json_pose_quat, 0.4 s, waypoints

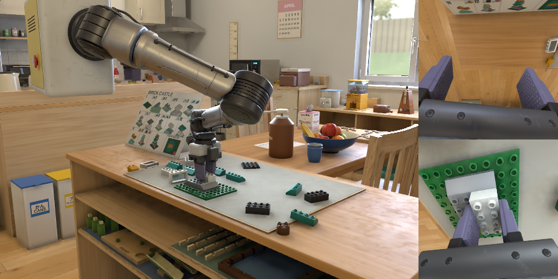R 367 -143 52, 0 1 -100, 98 19 0, 30. L 372 525 333, 0 0 -100, 0 -100 0, 94. Base. Camera -235 -1213 413, 49 85 -20, 87 -50 -1
{"right": {"position": [0.367, -0.143, 0.052], "rotation": [0.001, -0.637, -0.771, -0.004], "gripper": 0.030}, "left": {"position": [0.372, 0.525, 0.333], "rotation": [0.000, -1.000, 0.000, 0.000], "gripper": 0.094}, "base": [0.000, 0.000, 0.000]}

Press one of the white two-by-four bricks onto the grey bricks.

{"right": {"position": [0.368, -0.143, 0.052], "gripper": 0.043}, "left": {"position": [0.372, 0.525, 0.334]}}
